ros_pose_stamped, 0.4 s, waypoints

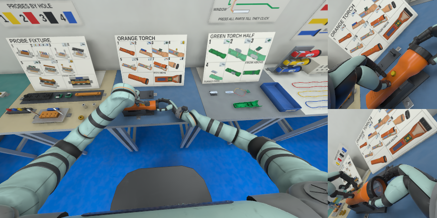R 495 0 855, 0 100 0, 99 0 -16, 52, tips 13 7 105, 18 72 105, 3 71 105. L 494 102 884, 2 0 -100, -100 0 -2, 4, tips 13 -28 105, 13 -51 105, 6 -37 62. Base. Head -4 48. Camera 133 -6 1349, 56 -4 -83, -7 -100 1
right_pose: {position: {x: 0.4951, y: -0.0005, z: 0.8554}, orientation: {x: -0.540, y: -0.457, z: -0.457, w: 0.539}}
right_gripper: {position: 0.0523}
right_thumb: {thumb_x: 0.0128, thumb_y: 0.0065, thumb_z: 0.1046}
right_index: {index_x: 0.0176, index_y: 0.0716, index_z: 0.1053}
right_middle: {middle_x: 0.0034, middle_y: 0.0714, middle_z: 0.1053}
left_pose: {position: {x: 0.4940, y: 0.1016, z: 0.8840}, orientation: {x: -0.706, y: 0.708, z: -0.008, w: 0.007}}
left_gripper: {position: 0.0037}
left_thumb: {thumb_x: 0.0126, thumb_y: -0.0278, thumb_z: 0.1047}
left_index: {index_x: 0.0129, index_y: -0.0513, index_z: 0.1053}
left_middle: {middle_x: 0.0056, middle_y: -0.0370, middle_z: 0.0621}
base: {forward: 0.0000, left: 0.0000, turn_left: 0.000}
head: {pan: -0.066, tilt: 0.844}

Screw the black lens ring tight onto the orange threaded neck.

right_pose: {position: {x: 0.4975, y: -0.0001, z: 0.8530}, orientation: {x: -0.668, y: -0.233, z: -0.236, w: 0.667}}
right_gripper: {position: 0.0367}
right_thumb: {thumb_x: 0.0130, thumb_y: 0.0233, thumb_z: 0.1029}
right_index: {index_x: 0.0173, index_y: 0.0605, index_z: 0.1047}
right_middle: {middle_x: 0.0034, middle_y: 0.0661, middle_z: 0.1047}
left_pose: {position: {x: 0.4942, y: 0.1020, z: 0.8698}, orientation: {x: -0.705, y: 0.709, z: 0.001, w: 0.001}}
left_gripper: {position: 0.0004}
left_thumb: {thumb_x: 0.0146, thumb_y: -0.0358, thumb_z: 0.1027}
left_index: {index_x: 0.0130, index_y: -0.0541, index_z: 0.1063}
left_middle: {middle_x: 0.0056, middle_y: -0.0369, middle_z: 0.0613}
